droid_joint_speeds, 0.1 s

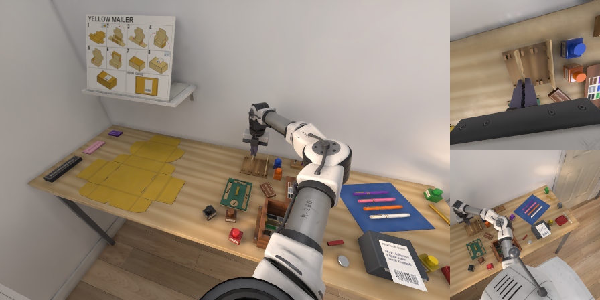R joints 23 98 -107 63 -75 79 37, 887 76 95, 0 0 -100, 0 -100 0, 3. Torso joints 654. Base. Camera 251 25 654, 72 22 -65, 30 -96 0

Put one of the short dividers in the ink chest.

[0.53, 0.33, 0.16, 0.80, 0.12, 0.04, 0.24, 1.00, -0.001, 0.000, 0.000, 0.00]
